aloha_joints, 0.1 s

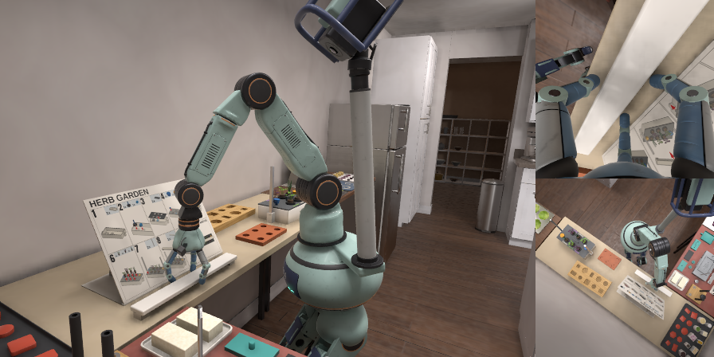R joints -7 23 121 -2 27 53, 393 54 30, 1 0 -100, 72 -70 0, 79, tips 0 -48 147, 41 24 146, -41 24 147. Torso joints 275. Base. Camera 411 1023 517, -25 -95 -19, -97 24 3
[-0.128, 0.409, 2.116, -0.032, 0.472, 0.927, 0.56, 0.000, -0.048, 0.147, 0.041, 0.024, 0.146, -0.041, 0.024, 0.147, 0.275, 0.000, 0.000, 0.000]

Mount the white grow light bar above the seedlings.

[-0.128, 0.409, 2.116, -0.032, 0.472, 0.927, 0.53, 0.000, -0.041, 0.150, 0.041, 0.024, 0.146, -0.042, 0.024, 0.146, 0.275, 0.000, 0.000, 0.000]
